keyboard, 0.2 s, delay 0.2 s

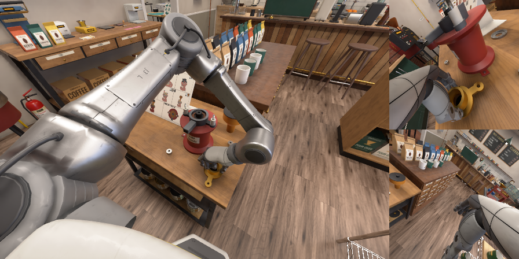R 498 103 76, 0 100 0, 42 0 91, 104, tips 9 -10 133, 25 112 135, 7 113 135, -11 113 131. L 75 509 291, 0 100 0, 92 0 -40, 48, tips 13 -17 134, 26 -81 135, 7 -81 135, -11 -47 60. Base. Head 25 45. Camera 547, 0 71 70, 100 0 0

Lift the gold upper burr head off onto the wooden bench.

L> z5 thumb 0 1 0 index 0 -2 0 middle 0 -3 -1
